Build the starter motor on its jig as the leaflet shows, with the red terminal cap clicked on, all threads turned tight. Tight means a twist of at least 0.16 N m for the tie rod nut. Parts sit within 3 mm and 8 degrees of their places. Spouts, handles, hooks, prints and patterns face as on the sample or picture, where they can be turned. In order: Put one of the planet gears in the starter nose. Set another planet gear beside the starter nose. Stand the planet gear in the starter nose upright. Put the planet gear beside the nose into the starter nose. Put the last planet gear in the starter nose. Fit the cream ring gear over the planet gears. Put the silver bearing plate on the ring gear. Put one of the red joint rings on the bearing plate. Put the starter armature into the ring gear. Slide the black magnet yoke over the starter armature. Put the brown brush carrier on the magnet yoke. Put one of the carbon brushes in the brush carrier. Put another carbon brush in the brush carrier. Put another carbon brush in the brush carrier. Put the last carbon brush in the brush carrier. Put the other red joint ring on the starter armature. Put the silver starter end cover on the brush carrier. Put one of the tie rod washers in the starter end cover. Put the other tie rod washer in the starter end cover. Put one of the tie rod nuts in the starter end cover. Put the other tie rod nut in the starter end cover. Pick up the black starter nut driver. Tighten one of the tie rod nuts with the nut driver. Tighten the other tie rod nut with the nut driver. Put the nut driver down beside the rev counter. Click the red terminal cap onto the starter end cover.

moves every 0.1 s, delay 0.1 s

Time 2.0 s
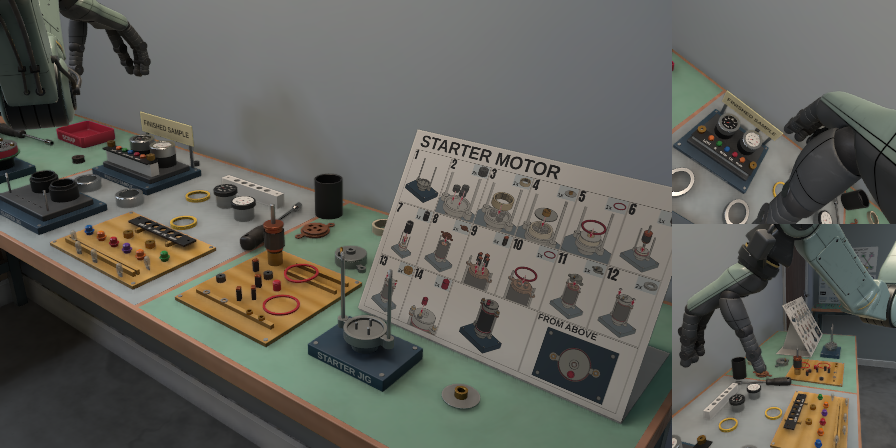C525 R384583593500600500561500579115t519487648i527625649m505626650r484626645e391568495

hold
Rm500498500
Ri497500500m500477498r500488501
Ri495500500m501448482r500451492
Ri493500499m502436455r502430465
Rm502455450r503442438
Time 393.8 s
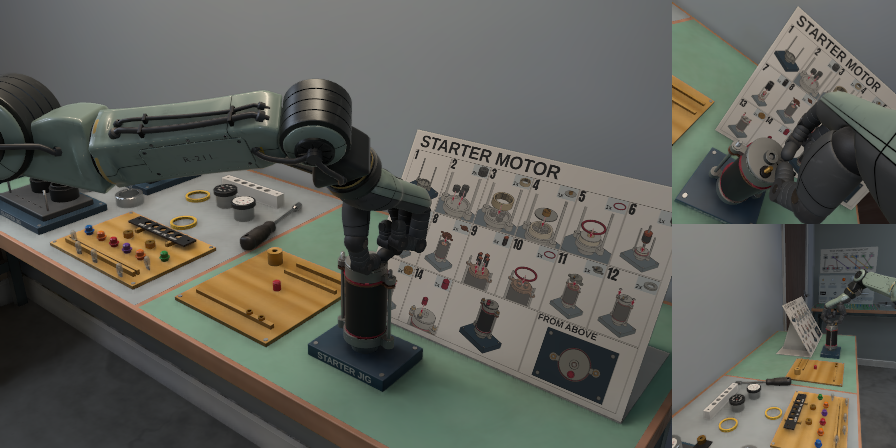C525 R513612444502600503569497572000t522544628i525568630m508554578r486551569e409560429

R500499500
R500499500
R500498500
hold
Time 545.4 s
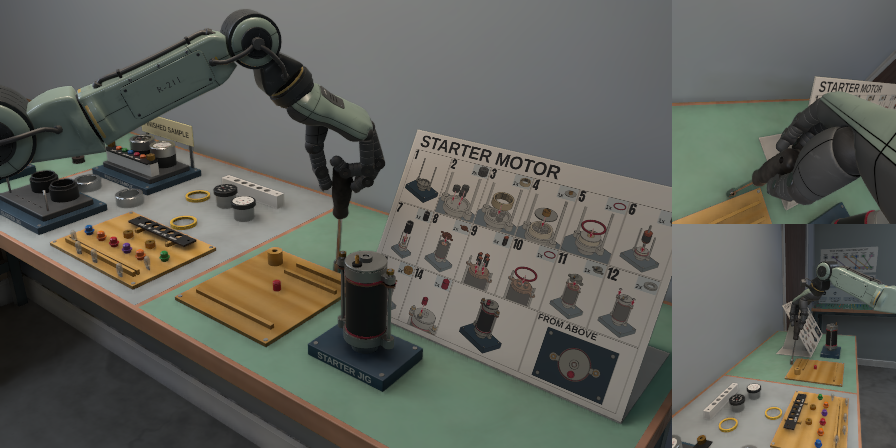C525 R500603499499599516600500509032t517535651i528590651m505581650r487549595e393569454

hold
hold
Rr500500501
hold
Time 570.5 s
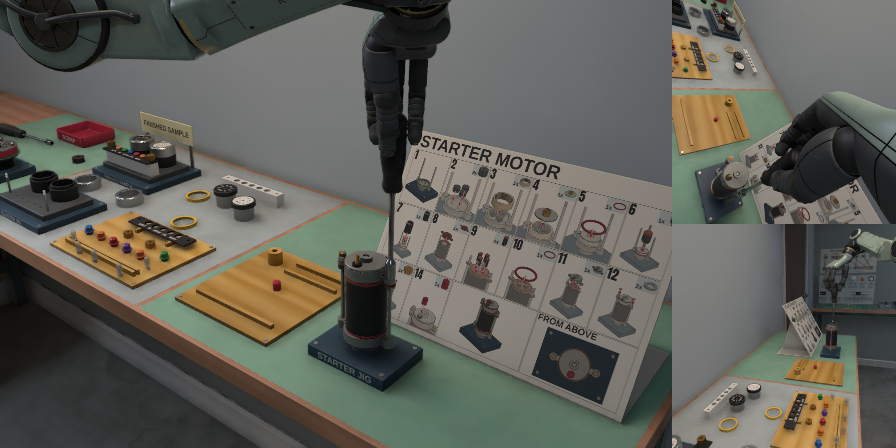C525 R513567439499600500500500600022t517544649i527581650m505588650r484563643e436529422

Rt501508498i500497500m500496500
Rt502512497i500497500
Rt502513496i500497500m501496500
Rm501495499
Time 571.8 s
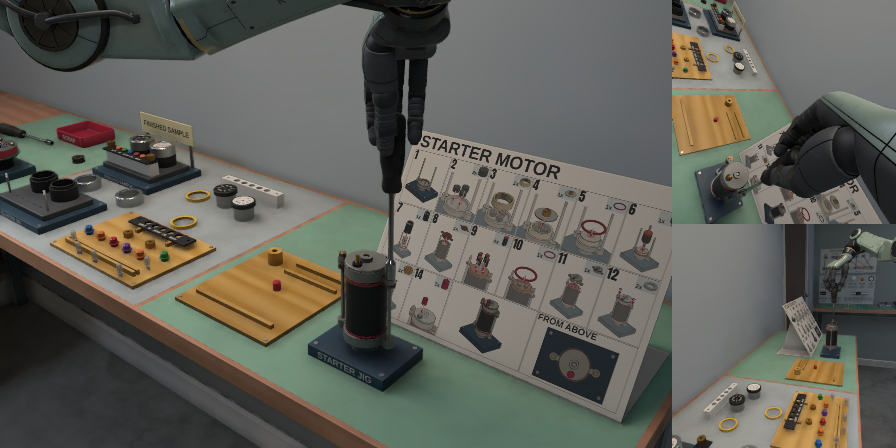C525 R513567439499600500500500600018t519547649i528580652m506588651r484563643e436529422

hold
hold
R500500501500510500500
R499500502500521500500
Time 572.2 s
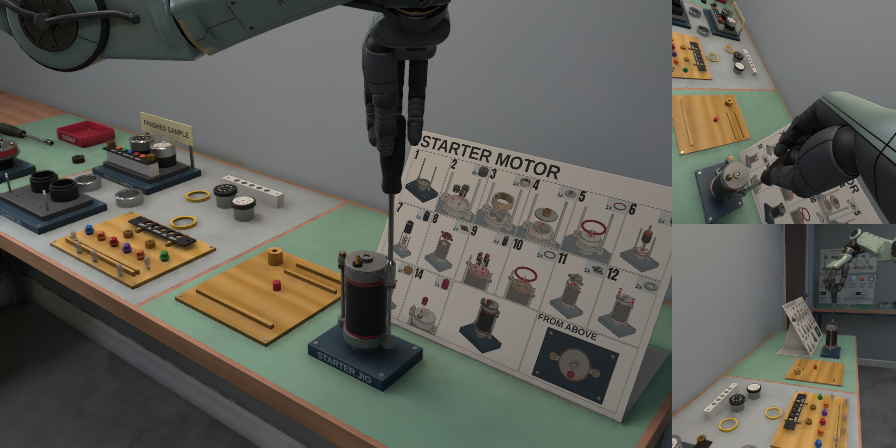C525 R513567439499600500506500600018t519547649i528580652m506588651r484563643e435531422

R498501503499529500500
R498501505499534500500
R498501506500537500500
R499501506500540500500
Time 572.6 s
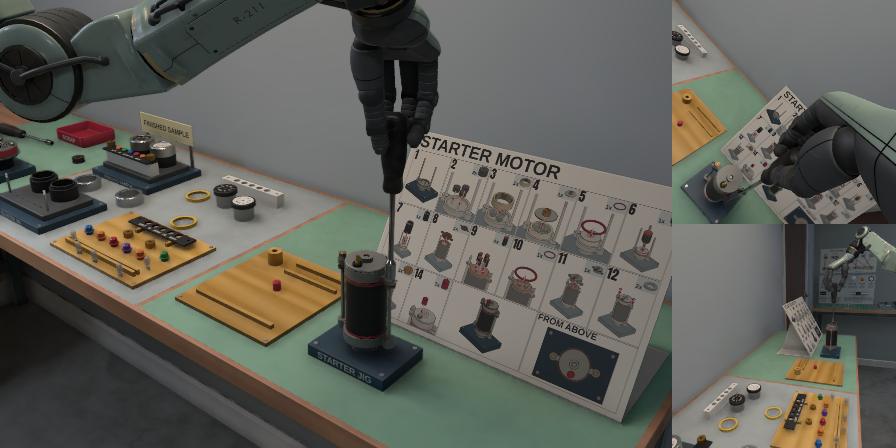C525 R512567441499600500546500589018t519547649i528580652m506588651r484563643e427542424

R501501505500542500500
R502501505500543500500
R502501505499543500500
R502500505499542500500
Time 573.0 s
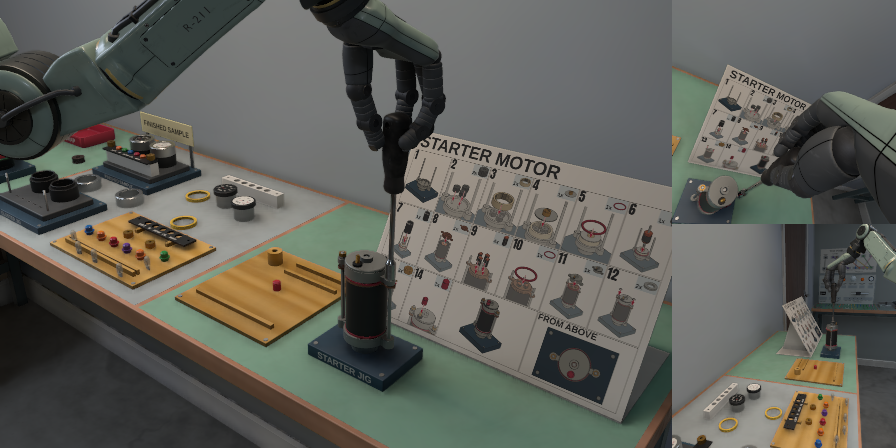C525 R513567443499600501593500536018t519547649i528580652m506588651r484563643e415556432

R504501505499542500500
R505501504499542500500
R505500503499542500500
R505500502499542500500
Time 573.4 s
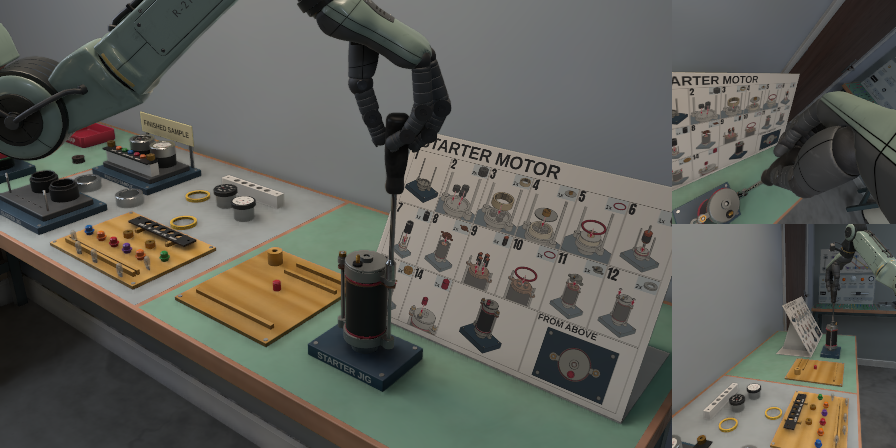C525 R515567445500600501597501474018t519547649i528580652m506588651r484563643e413557442

R505501501499543500500
R505500501499543500500
R505500500499537501500
R504500499499530501500
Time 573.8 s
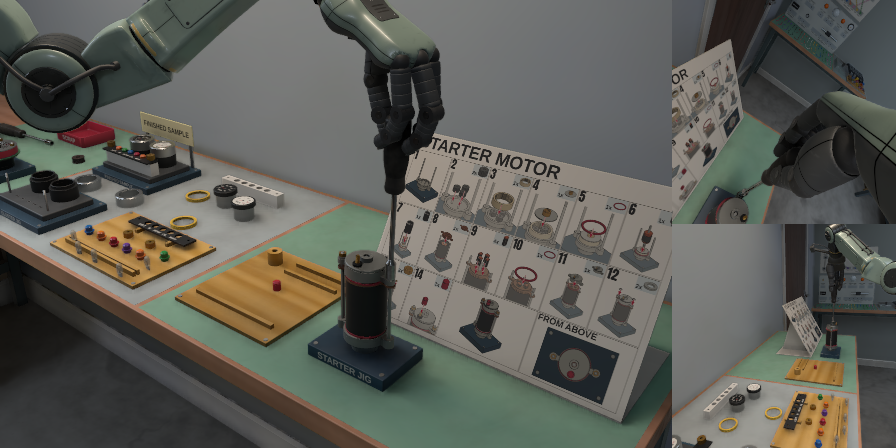C525 R516567445501600501568501427018t519547649i528580652m506588650r484563643e417553449

R502500499499519500500
hold
hold
hold
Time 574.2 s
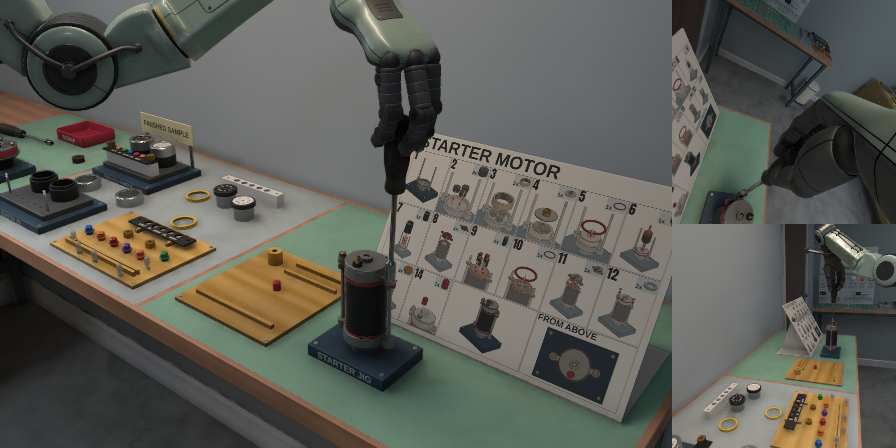C525 R517567444501600500550500413018t519547649i528580652m506588650r484563643e422547453

Rt499494501i499503500m500502500
Rt500493500i498503499m500503500
Ri498503500m500504500
Rt500493500i499503500m500502500
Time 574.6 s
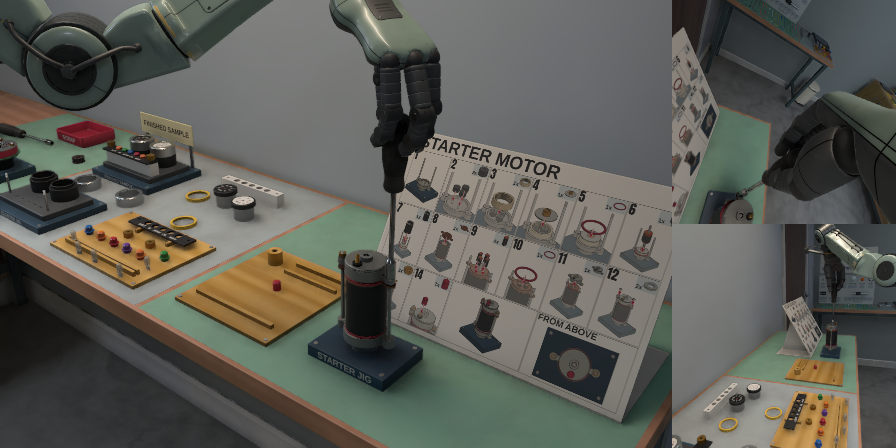C525 R517567445500600500550500414025t519542649i527582651m506590651r484563643e422547453

Rt499496500i501501499m500500499
Rt499500500i501501500
Ri501499500m500499500
Rt500503499i500498499
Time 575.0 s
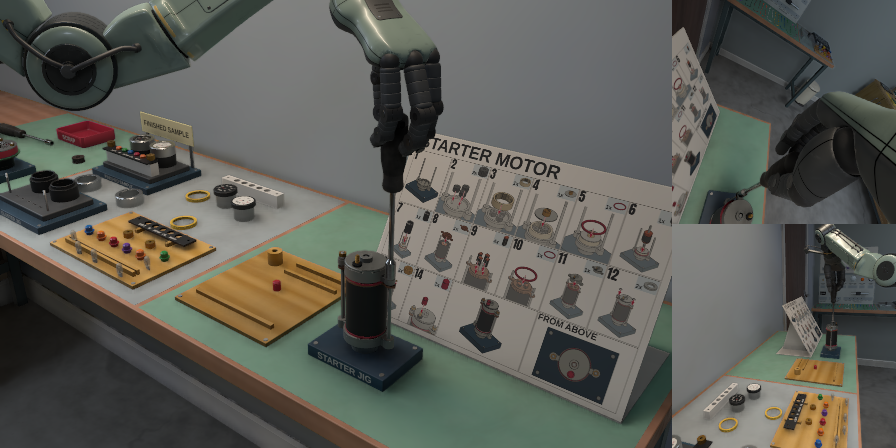C525 R517567445500600500550500414030t518538649i527585651m506590650r484563643e422547453

Ri500498499
Rt500501500
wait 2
R499500501500490500500
R498500501500478500500
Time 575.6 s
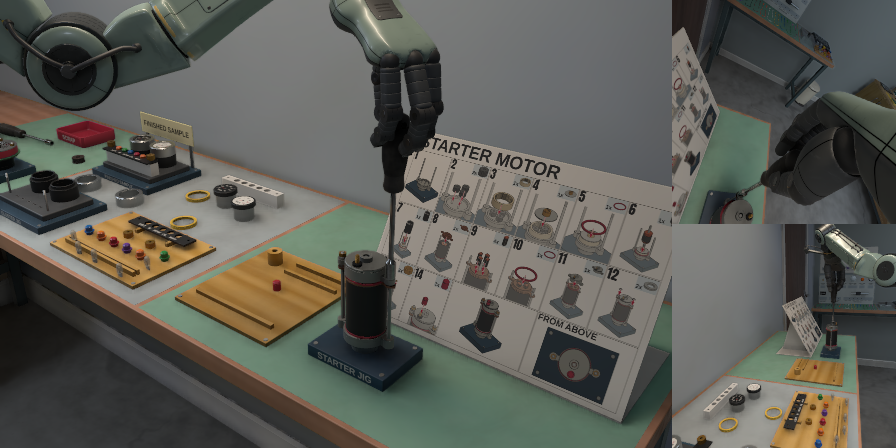C525 R517567445500600500550500414027t518540649i527582650m506590650r484563643e422547453

R495500500500468500500
R494500499500461500500
R494500498501458500500
R495500498501458500500
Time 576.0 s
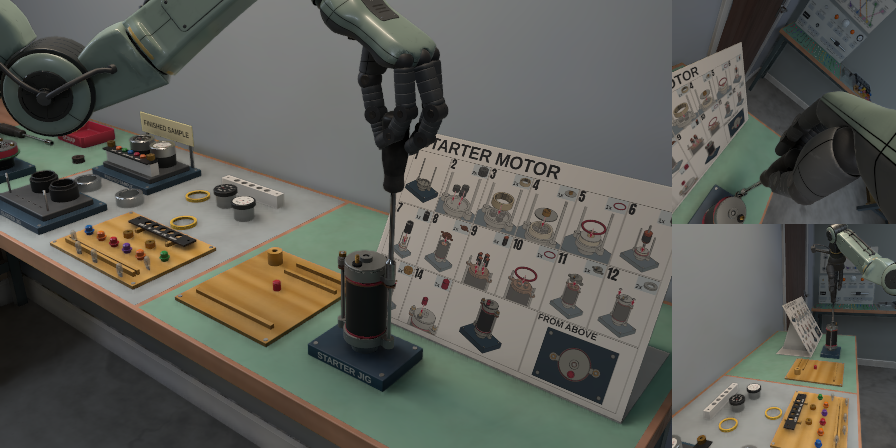C525 R515567445500600500587500451027t518540649i527582650m506590650r484563643e414556445

R495500498501458500500
R496500497501458500500
R496500496501459500500
R497500495501459500500
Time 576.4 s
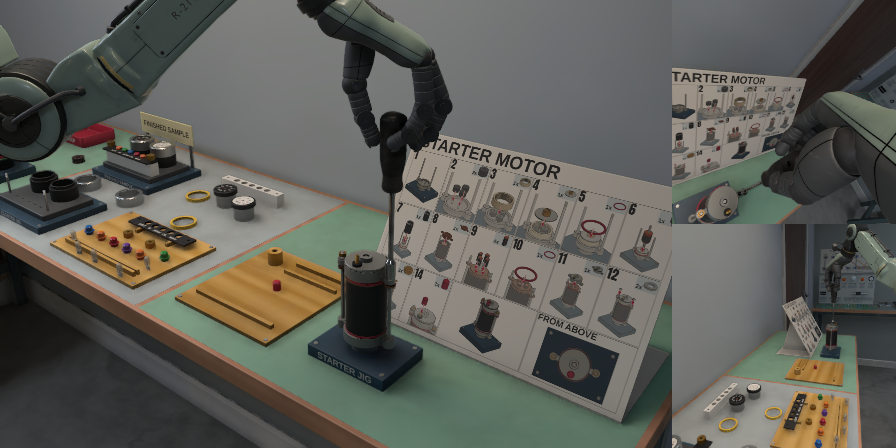C525 R513567444499600500600501506027t518540649i527582650m506590650r484563643e413558438

R497500495501458500500
R498500495501457500500
R499500494501457501500
R500499494501459501500
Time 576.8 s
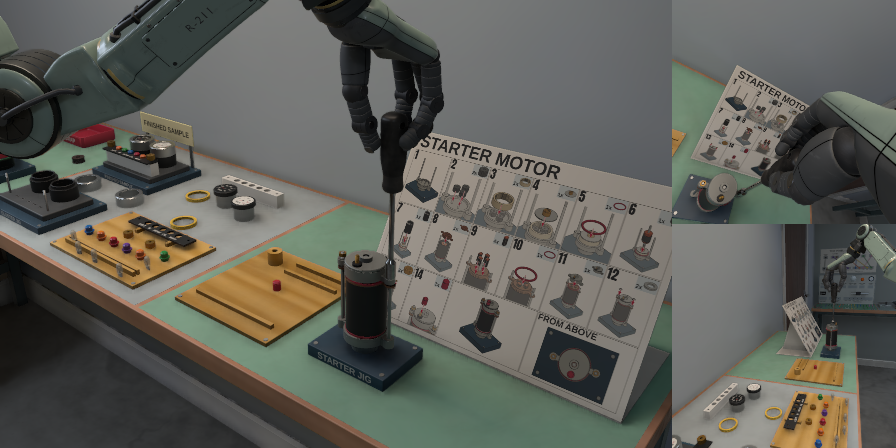C525 R512567442500600499571500570027t518540649i527582650m506590650r484563643e421550427

R500499495501462501500
R501499495501465500500
R501499496500468500500
R501499497500472500500
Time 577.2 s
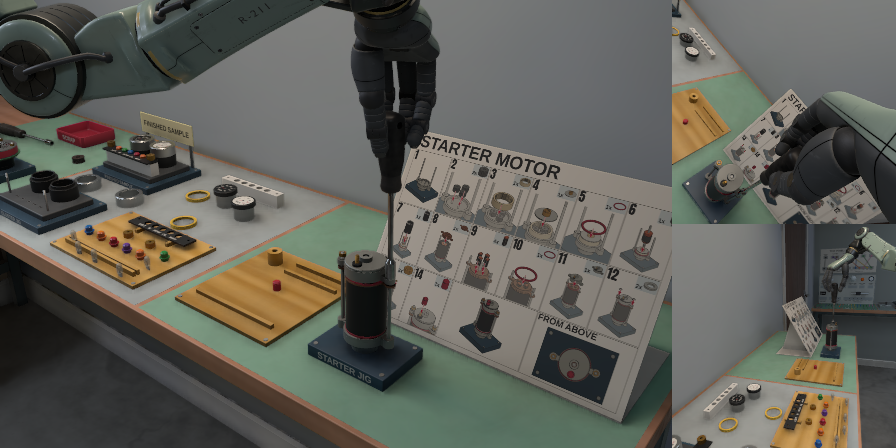C525 R512567440500600500528500596027t518540649i527582650m506590650r484563643e429539423

R501499499500482500500
R500500499500493500500
hold
hold
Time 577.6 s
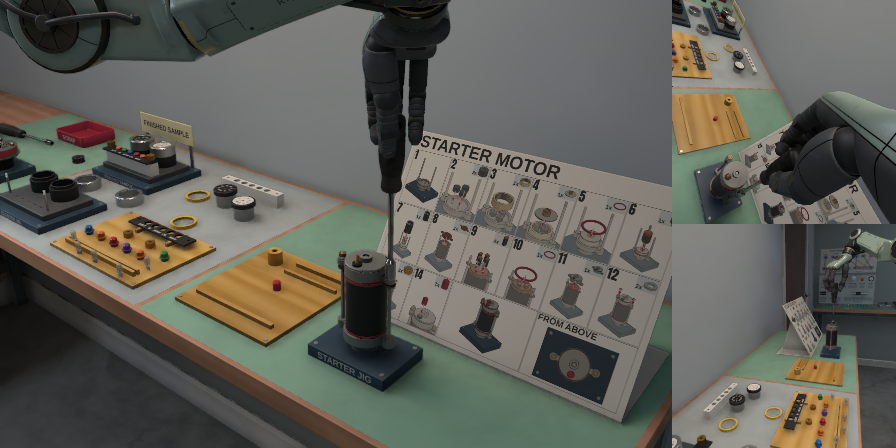C525 R513567439500600500500500600027t518540649i527582650m506590650r484563643e436530423

R500499500
Rt501507500i500497501m500495500
hold
Ri500497500
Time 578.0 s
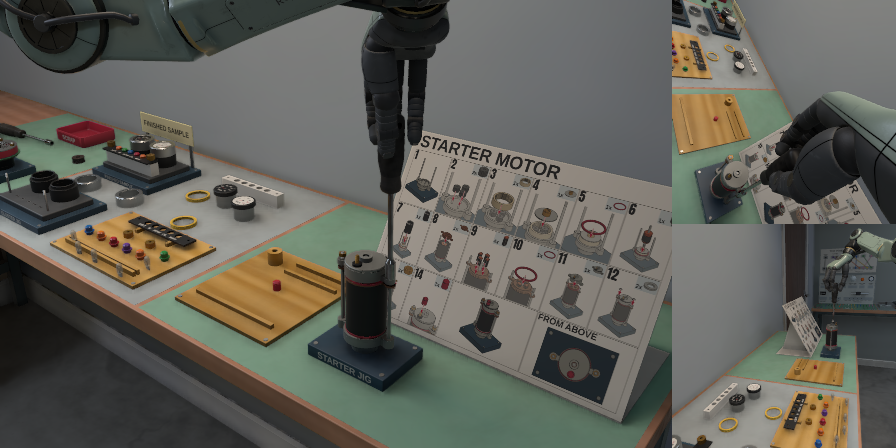C525 R513567439500600500500500600023t518543649i527581651m506588650r484563643e435530422

Rt501509498i500494499m499494499
Rt500510498i501493499m499493498
Rt500510497m499493498
Rt499509498
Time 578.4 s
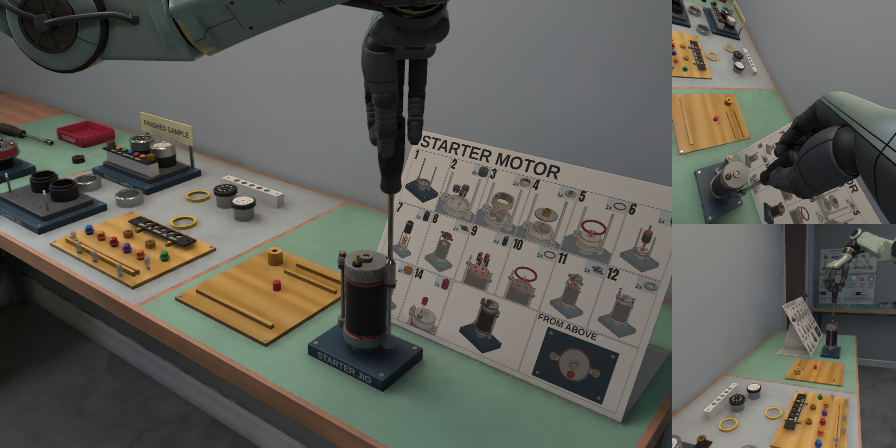C525 R513567439500600500500500600020t518544650i528578651m504587651r484563643e436530423

Rt499507498m501493498
Rm502493498
hold
hold
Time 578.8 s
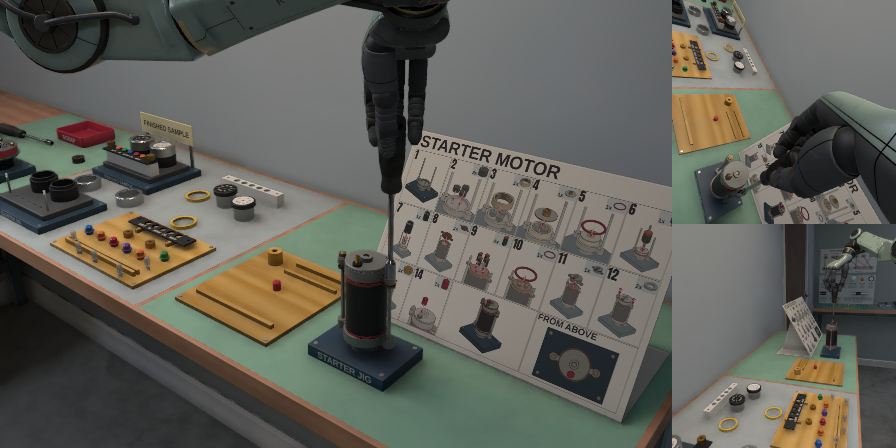C525 R513567439500600500500500600020t518543650i528577651m505587651r484563643e436530423

hold
hold
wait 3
R500500500500501500500
R500501501500510500500
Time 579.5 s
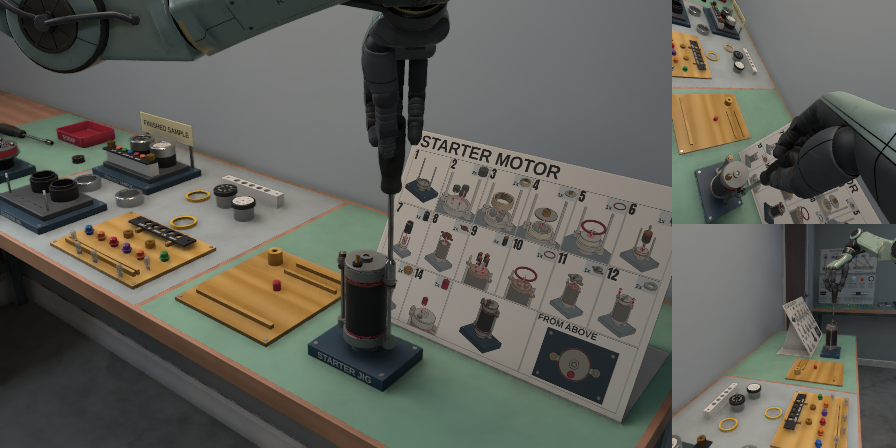C525 R513567439500600500501500600020t518543650i528577651m505587651r484563643e435530423

R499501502500520500500
R498500504500529500500
R498500505500534500500
R498501505500537500500
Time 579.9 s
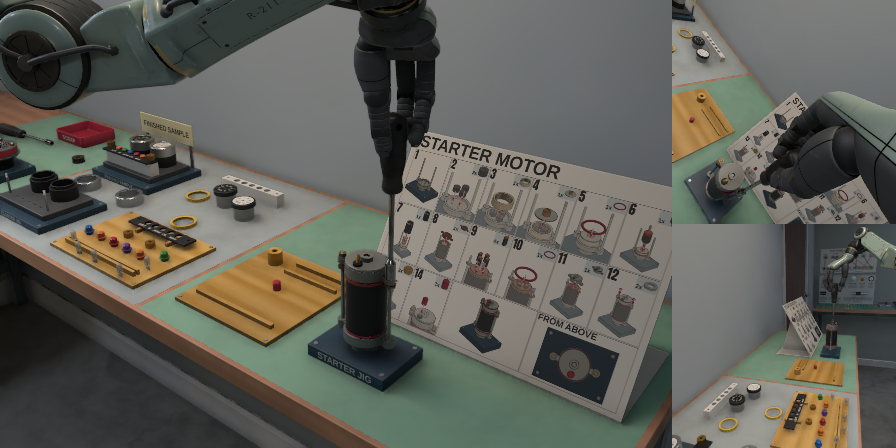C525 R512567440500600500540501591020t517543650i528577651m505587651r484563643e427543424

R499501505500539500500
R501501506500541500500
R502501506500543500500
R502501505500543500500
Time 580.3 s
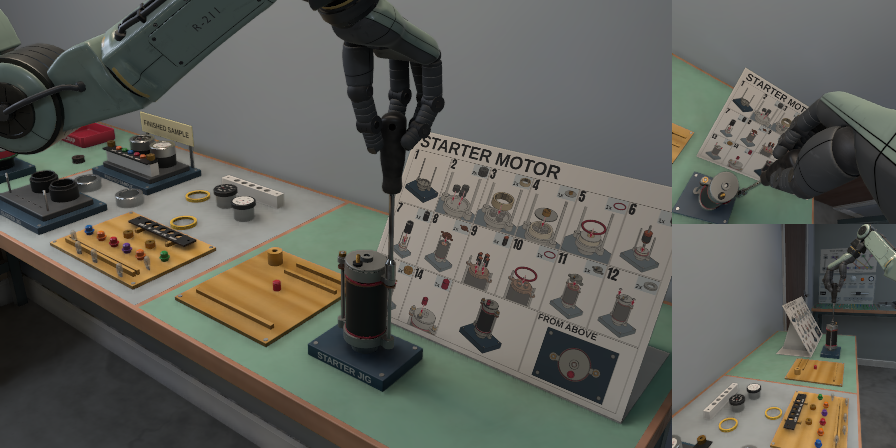C525 R512567442499600500582501558020t517543650i528576651m505587651r484563643e419552428

R503501505500542500500
R504500504499541500500
R505501504499541500500
R505501503499541500500
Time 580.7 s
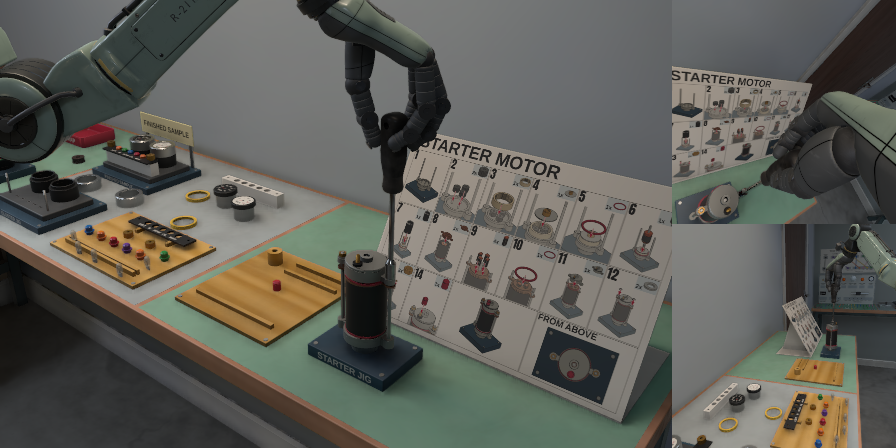C525 R514567444500600501599501489020t517543650i528576651m505587651r484563643e413558440

R505500502499542500500
R506501501499543500500
R506501501499542501500
R505500500498537501500
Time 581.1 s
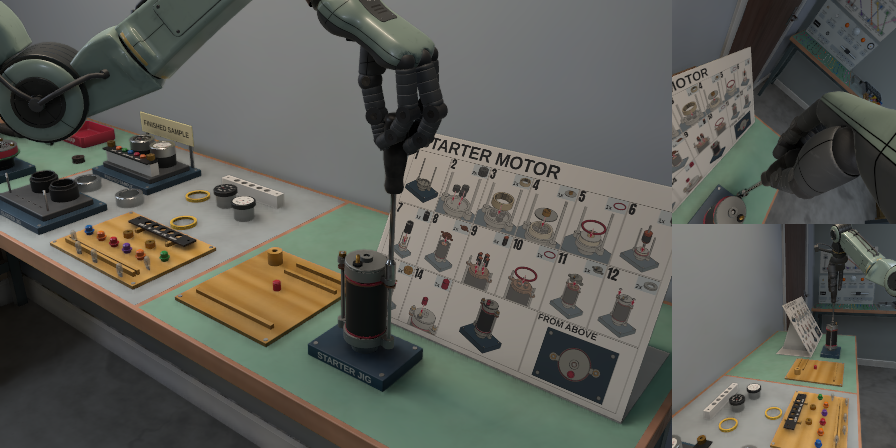C525 R516567445501600502573501432020t517543650i528576651m505587651r484563643e417553449

R504500499498530501500
R502500499499518501500
R501500500500507500500
hold
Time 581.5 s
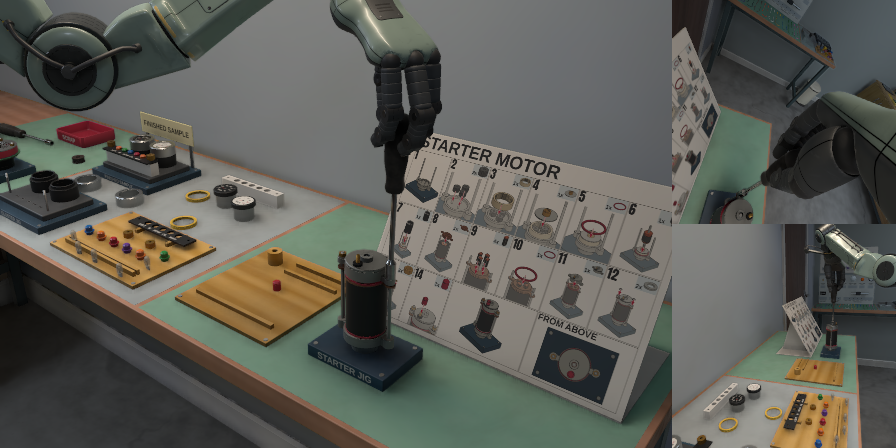C525 R517567445500600500550500413020t517543650i528576651m505587651r484563643e422548453

hold
Rt499495500i500503500m500502500
Rt500497499m500504500
Rm500505500
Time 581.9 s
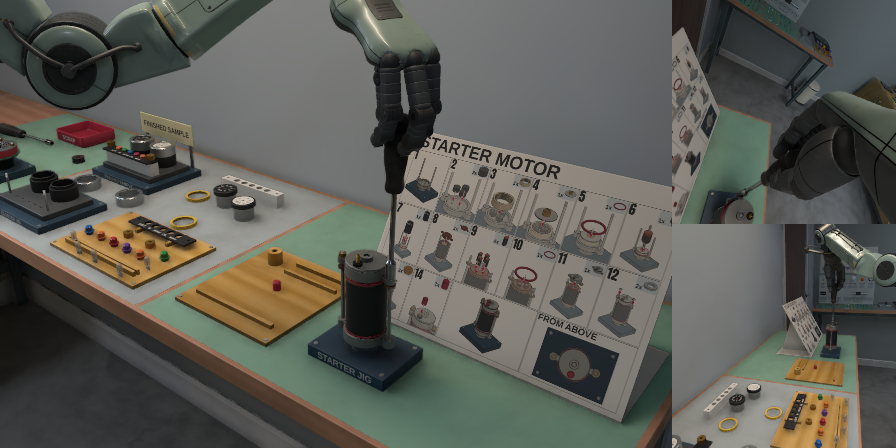C525 R517567445501600501550500413023t517541650i528578651m505588651r484563643e422547453

Rt500495499i500504500m500502500
Rt500498500i499503500m500499500
Rt500501500
Rt500503500
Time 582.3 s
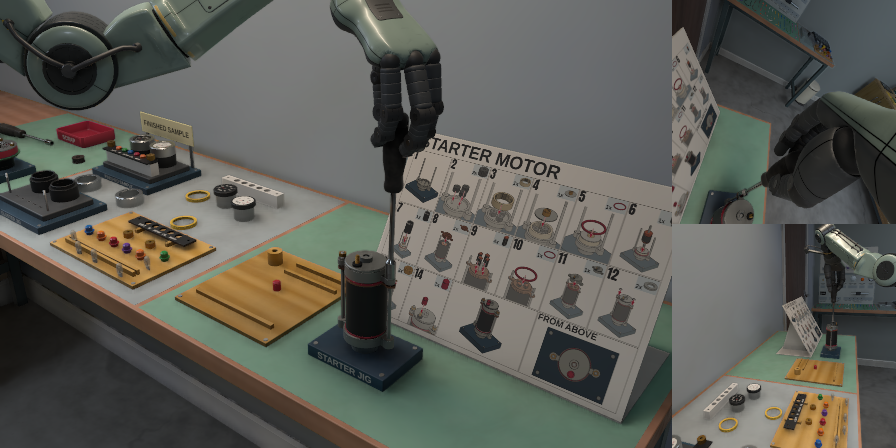C525 R517567445501600501550500413030t517537649i528582651m505591651r484563643e422547453

Ri500500499m500500499
hold
Rt500501500
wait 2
R498500500500490500500
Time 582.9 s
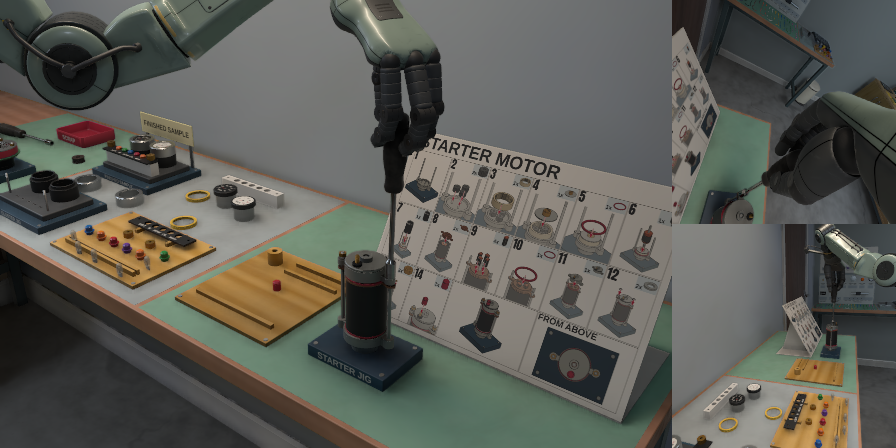C525 R517567445500600501550500413026t517541649i528582650m505590650r484563643e422547453

R497500501500478500500
R496500500500468500500
R495499499500461500500
R494500499500458500500
